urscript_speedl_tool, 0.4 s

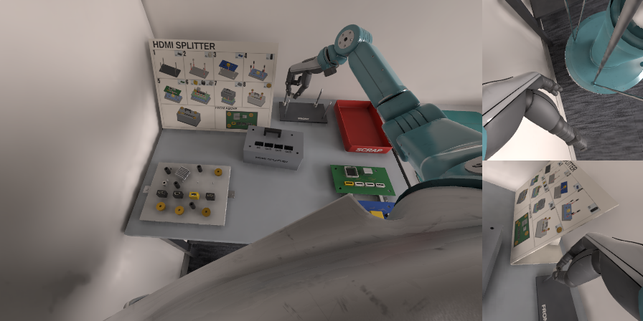R 183 447 565, -10 99 -11, -73 0 68, 1, tips 15 36 124, 16 59 126, 7 45 63. L -204 834 -239, 31 70 -64, 28 -71 -65, 96, tips 15 12 123, 21 -106 124, 4 -106 125. Base. Head -26 57. Camera 1430, 0 84 54, 100 0 0

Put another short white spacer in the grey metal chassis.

speedl(in_tool([-0.029, 0.019, 0.019, 0.01, 0.01, 0.02]), a=5) # right
rq_move(255) # right
set_thumb([0.000, 0.000, 0.000]) # right
set_index([0.000, 0.000, 0.000]) # right
set_middle([0.000, 0.000, 0.000]) # right
speedl(in_tool([0.000, 0.000, 0.000, 0.00, 0.00, 0.00]), a=5) # left
rq_move(0) # left
set_thumb([0.000, 0.000, 0.000]) # left
set_index([0.000, 0.000, 0.000]) # left
set_middle([0.000, 0.000, 0.000]) # left
set_base([0.000, 0.000, 0.000])
set_head([0.00, 0.00])
